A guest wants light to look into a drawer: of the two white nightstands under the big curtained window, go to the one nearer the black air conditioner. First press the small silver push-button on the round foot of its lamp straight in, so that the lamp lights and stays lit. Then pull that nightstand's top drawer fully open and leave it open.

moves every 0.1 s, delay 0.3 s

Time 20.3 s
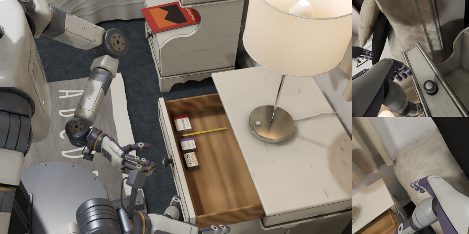C550 R514695346545559567581504441096t515488623i521606624m504606625r487607622l472604602e407710301 L479753424597514521479500598068t515494625i521412626m504411625r488411621l472409608e446727516

L496492499
L499495500
Ll500499500
L500500500
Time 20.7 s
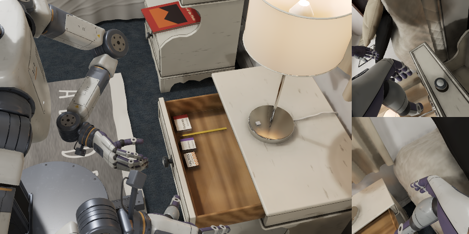C550 R514695346545559567581504441096t515488623i521606624m504606625r487607622l472604602e407710301 L477749423597514521478500598068t515494625i521412626m504411625r488411621l473411609e446728515

hold
hold
hold
hold
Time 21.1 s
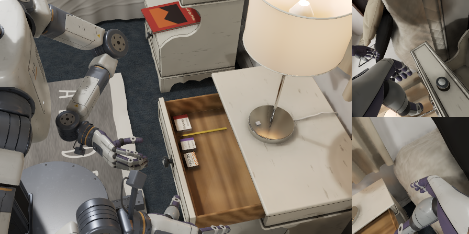C550 R514695346545559567581504441096t515488623i521606624m504606625r487607622l472604602e407710301 L477749423597514521478500598068t515494625i521412626m504411625r488411621l473409609e446728515

hold
hold
hold
hold
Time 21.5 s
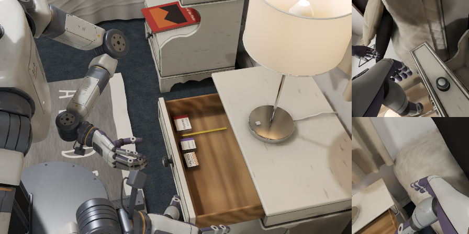C550 R514695346545559567581504441096t515488623i521606624m504606625r487607622l472604602e407710301 L477749423597514521478500598068t515494625i521412626m504411625r488411621l473409609e446728515

hold
hold
hold
hold
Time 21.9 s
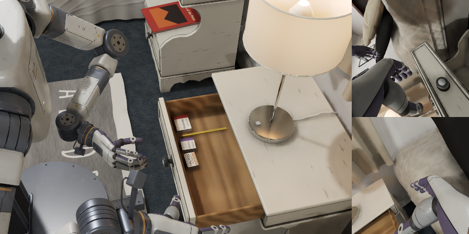C550 R514695346545559567581504441096t515488623i521606624m504606625r487607622l472604602e407710301 L477749423597514521478500598068t515494625i521412626m504411625r488411621l473409609e446728515

done
